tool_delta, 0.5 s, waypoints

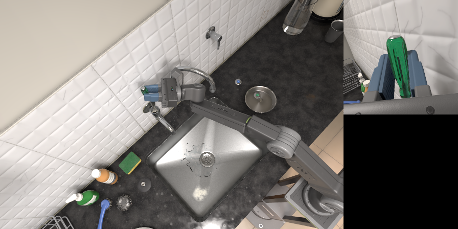R -182 667 371, -97 -24 -9, -9 0 100, 21. Camera 1914, -13 91 39, 99 14 0

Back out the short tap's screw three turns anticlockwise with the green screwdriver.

R493501498509498501479
